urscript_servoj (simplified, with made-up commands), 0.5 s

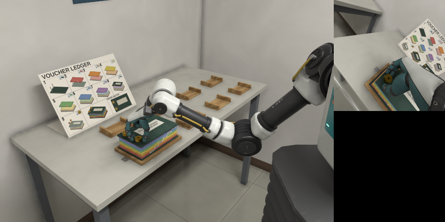R joints 29 16 94 5 -85 16, 567 -357 93, 0 0 -100, 95 -31 0, 31, tips 15 24 125, 24 69 125, 6 70 126, -10 41 65, -22 40 57. Torso joints 333. Base. Camera 403 518 651, 6 -89 -45, -100 -5 -2
servoj([0.5088, 0.2799, 1.6394, 0.0879, -1.4847, 0.2832])
rq_move(173)
set_thumb([0.015, 0.024, 0.125])
set_index([0.024, 0.069, 0.125])
set_middle([0.006, 0.070, 0.126])
set_ring([-0.010, 0.041, 0.065])
set_little([-0.022, 0.040, 0.057])
set_torso([0.333])
set_base([0.000, 0.000, 0.0000])

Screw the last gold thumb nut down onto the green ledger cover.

servoj([0.6509, 0.5057, 1.4192, 0.9169, -1.5706, -0.7061])
rq_move(172)
set_ring([-0.010, 0.040, 0.066])
set_little([-0.021, 0.039, 0.060])
